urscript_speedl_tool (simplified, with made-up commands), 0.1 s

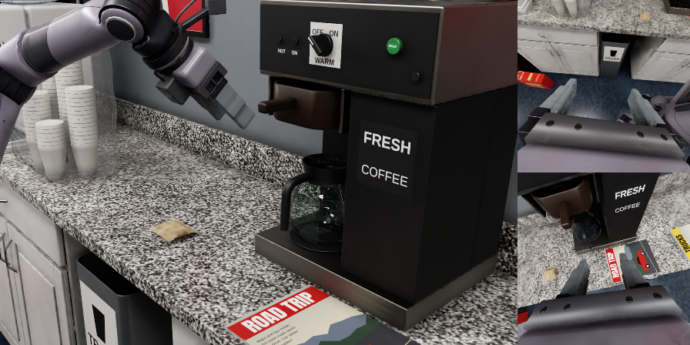R -40 183 798, 57 71 42, 59 0 -80, 56. L -935 257 896, 55 67 50, 61 9 -79, 94. Camera 1471, 0 33 94, 100 -1 0

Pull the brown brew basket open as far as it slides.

right: speedl(in_tool([0.192, -0.130, 0.071, 0.12, -0.19, -0.15]), a=5)
right: rq_move(103)
left: speedl(in_tool([0.000, 0.000, 0.000, 0.00, 0.00, 0.00]), a=5)
left: rq_move(0)
